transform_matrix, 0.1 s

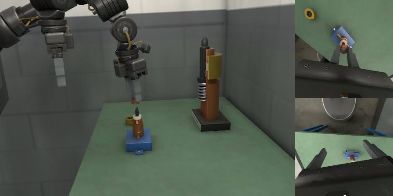R 297 0 1101, 0 0 -100, 0 100 0, 110. L 509 19 1013, 12 4 -99, 31 -95 0, 21. Base. Camera 293 -768 1246, 30 91 -28, 95 -32 -5
right matrix: -1.000 0.000 -0.001 0.297 0.000 1.000 0.000 0.000 0.001 0.000 -1.000 1.101; gripper: 0.110
left matrix: 0.943 0.310 0.121 0.509 0.308 -0.951 0.036 0.019 0.126 0.003 -0.992 1.013; gripper: 0.021
base: 0.000 0.000 0.000

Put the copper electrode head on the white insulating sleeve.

right matrix: -1.000 0.000 0.000 0.297 0.000 1.000 0.000 0.001 0.000 0.000 -1.000 1.101
left matrix: 0.943 0.310 0.122 0.513 0.308 -0.951 0.036 0.020 0.127 0.004 -0.992 1.002; gripper: 0.000
